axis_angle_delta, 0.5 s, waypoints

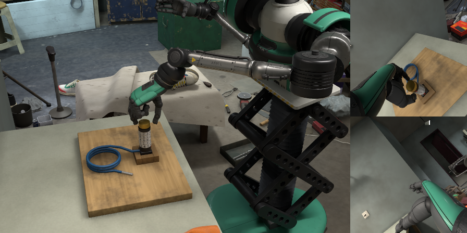R 266 -433 1093, 77 63 0, 59 -72 36, 96, tips 15 -12 123, 21 106 124, 4 106 125, -13 107 122, -28 104 102. L 580 102 955, -2 1 -100, -93 37 2, 25, tips 15 -20 124, 15 -75 125, 7 -44 70, -10 -41 62, -21 -39 56. Base. Camera 920 1068 1583, -35 -78 -52, -91 41 0

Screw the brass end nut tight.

right position: 0.0 0.0 0.0
left position: 0.3 0.0 -0.1; rotation: 0.01 -0.02 1.00 58.8; gripper: 2.4; thumb: 0.0 0.0 0.0; index: 0.0 0.1 0.0; middle: -0.1 0.0 0.4; ring: 0.0 0.0 0.3; little: 0.0 0.0 0.3
base: 0.0 0.0 0.0
